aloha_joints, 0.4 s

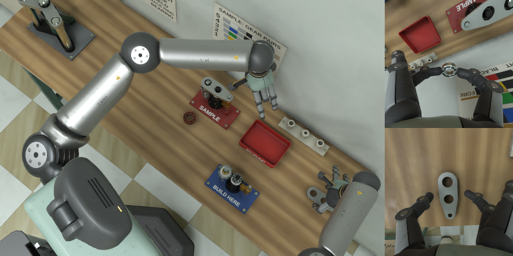R joints 94 32 -115 52 -71 30 101, 655 -306 39, -5 24 -97, 98 21 0, 63, tips 0 -41 145, 23 102 129, 0 40 147, -23 102 129. L joints 117 6 -119 61 -74 31 37, 675 73 230, 11 -3 -99, 30 95 0, 26, tips 0 24 128, 23 -89 140, 0 -20 130, -23 -78 145. Torso joints 706. Base. Camera 154 -229 1448, 22 26 -94, 76 -65 0
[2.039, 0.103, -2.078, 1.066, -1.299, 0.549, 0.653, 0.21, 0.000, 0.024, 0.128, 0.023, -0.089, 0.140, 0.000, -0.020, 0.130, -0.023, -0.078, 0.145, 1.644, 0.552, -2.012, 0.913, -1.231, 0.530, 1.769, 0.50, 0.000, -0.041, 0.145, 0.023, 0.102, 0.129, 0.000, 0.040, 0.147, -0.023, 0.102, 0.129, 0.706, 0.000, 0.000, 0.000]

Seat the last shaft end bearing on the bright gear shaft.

[2.108, 0.145, -1.989, 1.421, -1.238, 0.476, 0.862, 0.09, 0.000, 0.015, 0.125, 0.023, -0.089, 0.140, 0.000, -0.005, 0.123, -0.023, -0.078, 0.145, 1.644, 0.550, -2.012, 0.911, -1.232, 0.531, 1.769, 0.50, 0.000, -0.041, 0.145, 0.023, 0.102, 0.129, 0.000, 0.040, 0.147, -0.023, 0.102, 0.130, 0.706, 0.000, 0.000, 0.000]
